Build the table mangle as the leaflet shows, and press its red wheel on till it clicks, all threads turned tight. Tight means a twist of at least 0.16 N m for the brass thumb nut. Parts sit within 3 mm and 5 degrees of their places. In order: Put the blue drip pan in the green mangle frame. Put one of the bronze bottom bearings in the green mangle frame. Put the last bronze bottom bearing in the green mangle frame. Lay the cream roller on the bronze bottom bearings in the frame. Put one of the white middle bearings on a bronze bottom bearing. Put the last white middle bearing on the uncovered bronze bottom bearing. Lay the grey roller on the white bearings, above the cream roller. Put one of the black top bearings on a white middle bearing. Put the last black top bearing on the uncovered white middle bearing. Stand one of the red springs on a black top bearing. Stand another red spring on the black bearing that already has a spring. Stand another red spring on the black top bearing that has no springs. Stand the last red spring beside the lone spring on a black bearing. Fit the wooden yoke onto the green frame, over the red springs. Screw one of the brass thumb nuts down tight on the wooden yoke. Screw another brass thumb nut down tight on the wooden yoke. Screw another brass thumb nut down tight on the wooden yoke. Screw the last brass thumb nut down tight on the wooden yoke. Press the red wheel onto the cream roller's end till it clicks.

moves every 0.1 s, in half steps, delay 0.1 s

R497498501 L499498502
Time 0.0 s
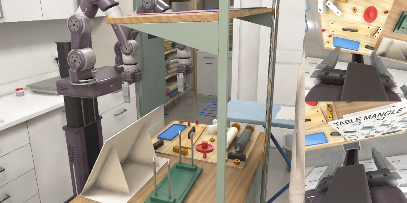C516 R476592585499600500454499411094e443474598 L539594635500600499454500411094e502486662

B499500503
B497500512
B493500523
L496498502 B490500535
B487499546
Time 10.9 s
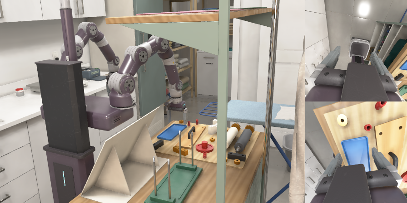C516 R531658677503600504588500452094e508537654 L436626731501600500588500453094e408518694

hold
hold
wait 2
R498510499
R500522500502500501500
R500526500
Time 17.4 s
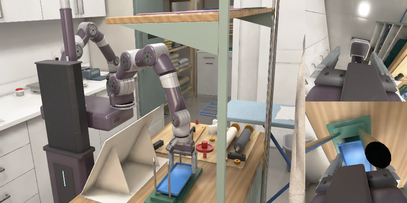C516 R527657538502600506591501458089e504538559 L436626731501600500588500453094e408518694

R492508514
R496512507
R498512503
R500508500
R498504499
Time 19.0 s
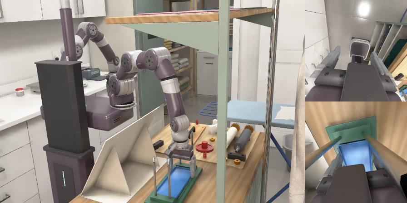C516 R525663540502600506590501457089e506542558 L436626731501600500588500453094e408518694

hold
hold
R498498499
R498480499
R498458499500502500500
R499436495498520499500
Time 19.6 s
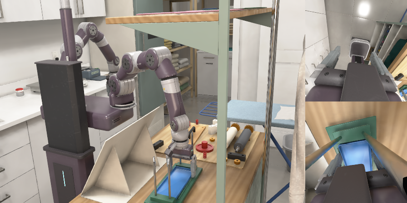C516 R526662540502600506590501457094e506541558 L436626731500600500588500453094e408518694

R500420488495540497500
R503398479490560497500
R507382474488574497500
R508376475487580499500
R511372481485584498500
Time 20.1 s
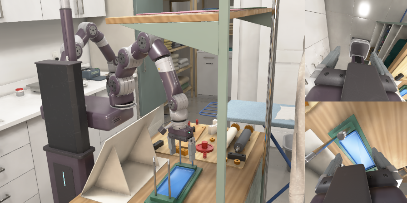C516 R527639536505600497565495424094e498523567 L436626731501600500588500453094e408518694

R514374497481584496500
R515380509481582493497
R517400529482572491500
R518428548486560492500
R518456567489554491500
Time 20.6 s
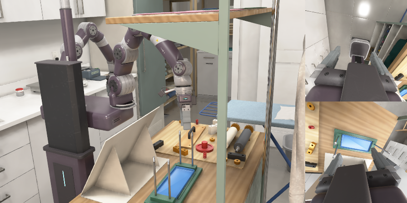C516 R531607536501597477496477403091e489508585 L436626731501600500588500453094e408518694

R515482584493552491500
R510514599498560492500
R506540611501568491500
R503562611500578488500
R498576604501582487500
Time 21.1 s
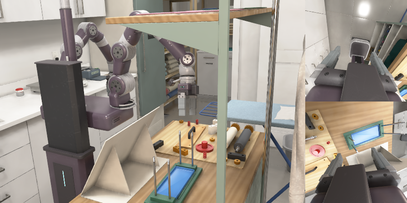C516 R535606559494596471444473422091e489506597 L436626731501600500588500453094e408518694

R495586595501588487500
R492588584500592488500
R489590573496592488500
R485588563490592489500
R481586554484592492500
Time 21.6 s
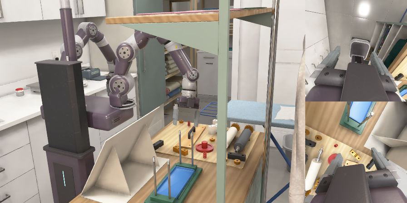C516 R534628583484596476402481489091e504515603 L436626731501600500588500453094e408518694

R480580544478588494500
R482574534475580492500
R482564522472568492500
R486552512478546494500
R490538505489526496500
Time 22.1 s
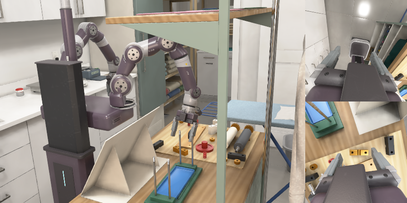C516 R530649594471592472423495564091e518532610 L437626731501600500588500453094e408518694

R495528501
R497520501
R497514501500500500500
R497508501
R498504499
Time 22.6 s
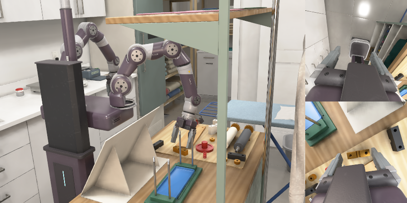C516 R529656595469591471431500572091e522539611 L436626731501600500588500453094e408518694

hold
hold
hold
hold
R493510503
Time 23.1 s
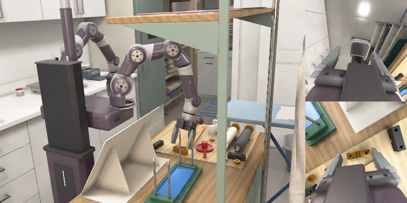C516 R529657595469591471431500572091e523540611 L436626731501600500588500453094e408518694

R492520505499498497500
R493526503
R497526501
R497520498
R498514499
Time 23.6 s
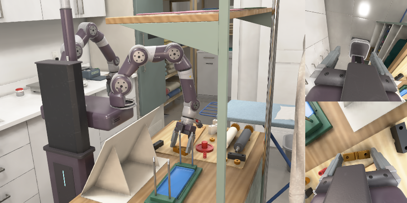C516 R528663595470591470430501572091e524544612 L436626731501600500588500453094e408518694

hold
R497502501
hold
R498498499500500500460
R498496499500500500460
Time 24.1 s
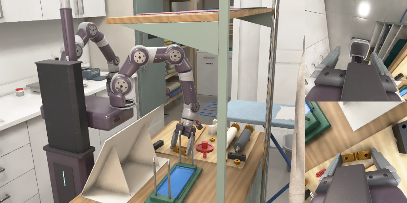C516 R528665596470591470430501572088e525546612 L436626731501600500588500453094e408518694

R498498499500500500460
R498498499500500500490
R498498499500500500490
R498498499500500500490
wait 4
R497478498
R496456495
R498430485500496500500
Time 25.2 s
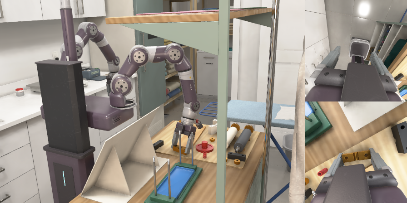C516 R528662595470591470430501572079e525545612 L437626731500600500588500453094e408518694

R499408471501492503500
R498394457499490506500
R497388447499490509500
R498386441500488507500
R500384437501482505500
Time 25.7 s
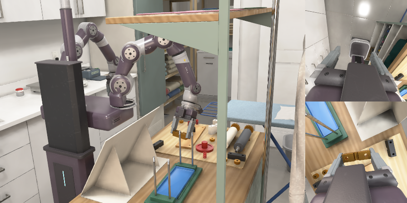C516 R528637585469590469425498566079e514526607 L436626731500600500588500453094e408518694

R501388433502476497500
R503396429502472489500
R503408420498472487500
R505426417496478488500
R505458421497486493500
